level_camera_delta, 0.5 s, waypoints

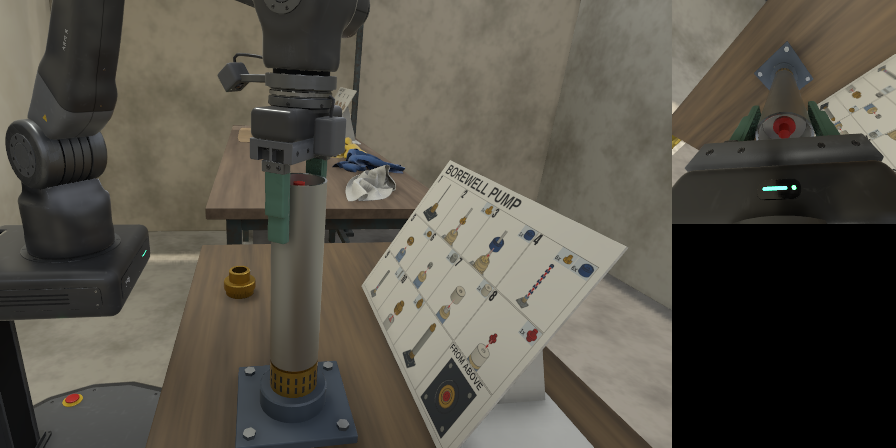R -33 156 446, 0 100 0, 41 0 91, 68. Base. Camera 1129, 2 33 94, 100 -6 0

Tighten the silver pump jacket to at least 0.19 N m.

R500500500500375500500 B500500500
